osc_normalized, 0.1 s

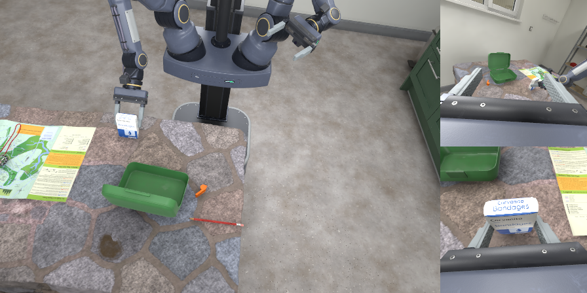R 498 -283 59, 74 1 -67, 1 -100 0, 70. L 340 206 360, 73 -68 -7, -67 -72 17, 110. Camera 1293 26 1010, -62 2 -79, -9 99 10

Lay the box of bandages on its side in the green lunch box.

[0.000, 0.000, 0.000, 0.000, 0.000, 0.000, -0.17, 0.000, 0.000, 0.000, 0.000, 0.000, 0.000, -1.00]
